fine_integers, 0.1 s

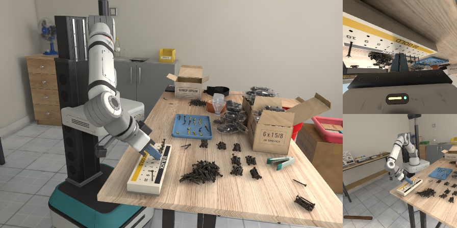R 595 -326 52, 29 62 -73, -90 43 1, 2. Base. Camera 969 -876 412, -48 81 -33, 85 52 4
59451,-32566,5163,-13071,20858,5266,240,0,0,0

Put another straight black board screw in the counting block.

59464,-32568,4738,-13085,20865,5248,42,-18,0,0
